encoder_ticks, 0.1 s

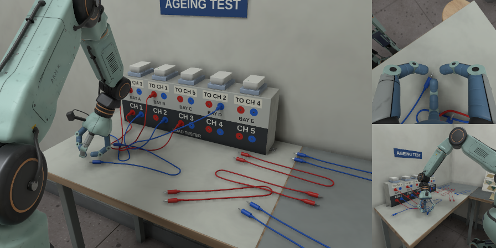R joints -30 38 98 -155 -54 159, 317 326 34, -43 24 -87, 79 57 -23, 26, tips 0 -21 133, 18 10 133, -19 10 133. Torso joints 218. Base. Camera -153 -468 546, 71 56 -43, 61 -79 -3
1707,2480,3158,288,1430,3857,26,0,-21,133,18,10,133,-19,10,133,218,0,0,2048

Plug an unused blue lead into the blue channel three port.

1730,2452,3214,350,1494,3737,26,0,-22,133,18,11,132,-19,10,133,218,0,0,2048
